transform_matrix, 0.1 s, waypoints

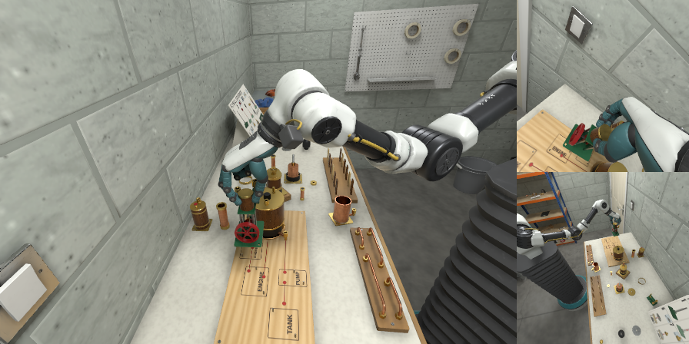R 687 -275 283, 1 0 -100, 89 -46 1, 21, tips 14 29 124, 23 62 125, 5 67 125, -10 43 56, -22 41 51. Base. Camera 807 117 592, -31 -80 -52, -92 39 -6
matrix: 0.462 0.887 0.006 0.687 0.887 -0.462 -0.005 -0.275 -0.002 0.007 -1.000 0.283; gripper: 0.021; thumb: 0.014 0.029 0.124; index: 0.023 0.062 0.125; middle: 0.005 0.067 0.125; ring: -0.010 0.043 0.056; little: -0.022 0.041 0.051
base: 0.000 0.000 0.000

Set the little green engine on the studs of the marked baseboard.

matrix: 0.462 0.887 0.006 0.687 0.887 -0.462 -0.001 -0.275 0.002 0.006 -1.000 0.285; gripper: 0.006; thumb: 0.016 0.051 0.117; index: 0.022 0.052 0.122; middle: 0.005 0.055 0.121; little: -0.021 0.041 0.051
base: -0.002 0.005 0.015
